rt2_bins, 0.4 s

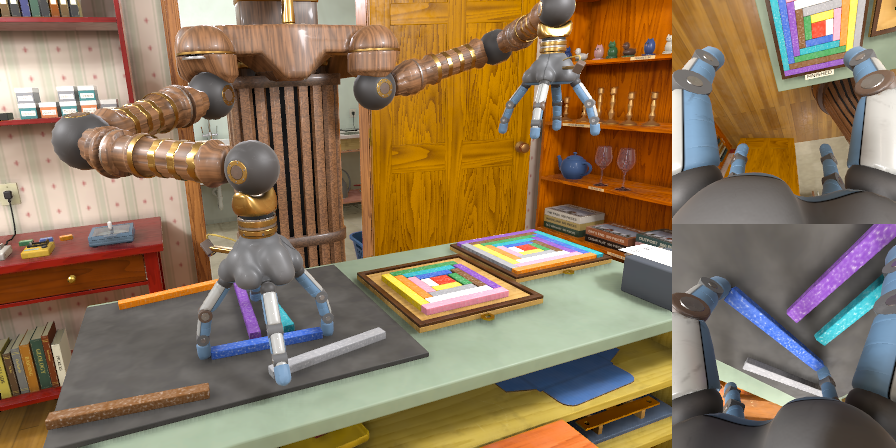R 750 -244 27, 0 0 -100, 3 100 0, 183, tips 0 -102 180, 143 0 160, 0 101 180, -140 0 162. L 465 553 297, 0 0 -100, 57 -82 0, 195, tips 0 110 179, 110 0 179, 0 -110 179, -110 0 179. Camera 1461 -349 418, -91 30 -27, 32 95 -4

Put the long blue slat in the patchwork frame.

0 128 128 128 128 128 128 37 128 130 129 123 128 132 128 125 129 133 128 132 128 128 128 128 128 128 0 128 128 128 128 128 128 128 128 128 128 128 128
